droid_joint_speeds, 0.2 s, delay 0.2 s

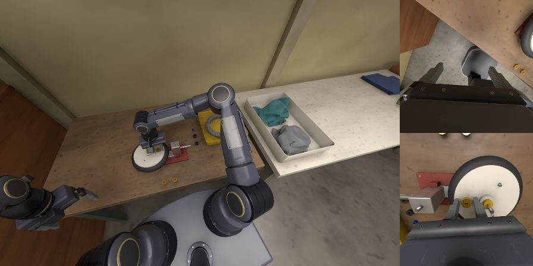R joints -1 65 52 90 -65 75 -103, 447 45 888, 0 0 -100, 3 100 0, 33. L joints 0 -15 -17 129 -27 62 16, 252 338 991, 0 0 -100, 36 -93 0, 110. Torso joints 504. Base. Camera 40 -27 1509, 55 -23 -80, -38 -92 0

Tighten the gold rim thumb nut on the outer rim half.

[0.05, 0.06, 0.10, 0.00, -0.09, 0.06, -1.49, 0.70, 0.00, 0.00, 0.00, 0.00, 0.00, 0.00, 0.00, 0.00, 0.000, 0.000, 0.000, 0.00]
